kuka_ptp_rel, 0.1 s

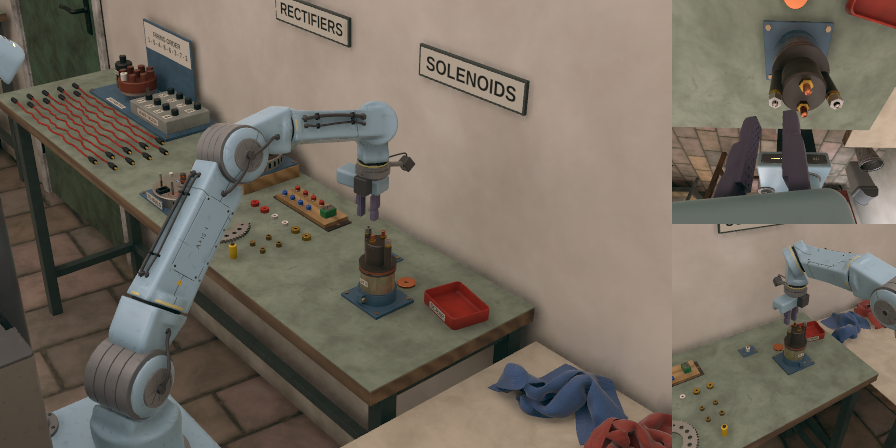R joints -22 41 -22 65 -13 92 139, 659 110 195, 0 0 -100, 24 -97 0, 22. Torso joints 488. Camera -399 -1164 1080, 53 70 -48, 79 -61 -1

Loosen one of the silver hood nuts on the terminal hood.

PTP_REL {A1 0.82, A2 0.10, A3 1.73, A4 -0.14, A5 -0.92, A6 -0.45, A7 -6.18}
